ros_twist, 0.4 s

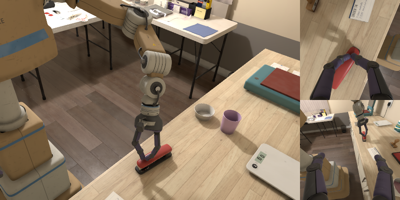R 342 -141 251, 5 89 -46, 99 -11 -12, 126, tips 0 -74 146, 0 74 147. L 512 226 62, 27 -33 -90, -90 -42 -11, 0, tips 0 9 147, 0 -6 147. Camera 836 -174 701, -50 61 -62, 74 67 7

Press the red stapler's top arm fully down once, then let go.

right_twist: {linear: {x: -0.001, y: 0.002, z: 0.000}, angular: {x: 0.00, y: 0.00, z: 0.00}}
right_gripper: {position: 0.126}
right_thumb: {thumb_x: 0.000, thumb_y: 0.000, thumb_z: 0.000}
right_index: {index_x: 0.000, index_y: 0.000, index_z: 0.000}
left_twist: {linear: {x: -0.021, y: 0.025, z: 0.152}, angular: {x: 0.00, y: 0.00, z: 0.00}}
left_gripper: {position: 0.126}
left_thumb: {thumb_x: 0.000, thumb_y: 0.096, thumb_z: -0.021}
left_index: {index_x: 0.000, index_y: -0.093, index_z: -0.016}
